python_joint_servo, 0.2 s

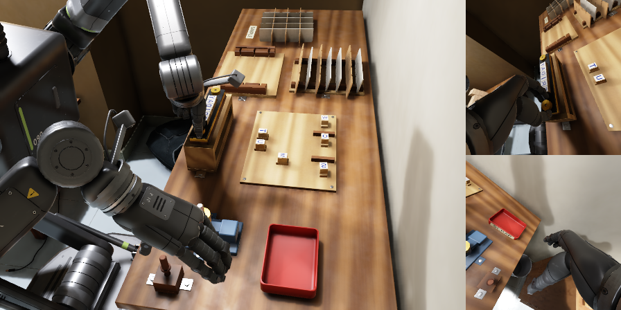R joints 103 66 -68 114 74 -87 46, 505 -295 992, 0 0 -100, 100 0 0, 96, tips 15 -12 123, 21 106 124, 4 106 125, -13 107 122, -28 104 102. L joints 142 3 -132 99 132 -92 172, 416 101 914, -1 0 -100, 29 -96 0, 24, tips 14 -27 125, 24 -66 125, 7 -66 125, -10 -40 65, -21 -39 59. Torso joints 183. Base. Camera 668 -618 1480, -18 73 -66, 98 19 -6
right.servo_j([1.801, 1.146, -1.195, 1.992, 1.297, -1.523, 0.808])
right.gripper.move(0.096)
right.move_thumb(0.015, -0.012, 0.123)
right.move_index(0.021, 0.106, 0.124)
right.move_middle(0.004, 0.106, 0.125)
right.move_ring(-0.013, 0.107, 0.122)
right.move_little(-0.028, 0.104, 0.102)
left.servo_j([2.486, 0.046, -2.301, 1.727, 2.296, -1.614, 3.010])
left.gripper.move(0.024)
left.move_thumb(0.014, -0.027, 0.125)
left.move_index(0.024, -0.066, 0.125)
left.move_middle(0.007, -0.066, 0.125)
left.move_ring(-0.010, -0.040, 0.065)
left.move_little(-0.021, -0.039, 0.059)
torso.move(0.183)
base.move(0.000, 0.000, 0.000)

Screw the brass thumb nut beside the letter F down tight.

right.servo_j([1.798, 1.145, -1.197, 1.992, 1.295, -1.520, 0.809])
left.servo_j([2.563, -0.075, -2.499, 1.643, 2.569, -1.534, 3.017])
left.gripper.move(0.018)
left.move_thumb(0.015, -0.029, 0.124)
left.move_index(0.024, -0.061, 0.125)
left.move_middle(0.007, -0.061, 0.125)
left.move_ring(-0.010, -0.040, 0.066)
torso.move(0.184)
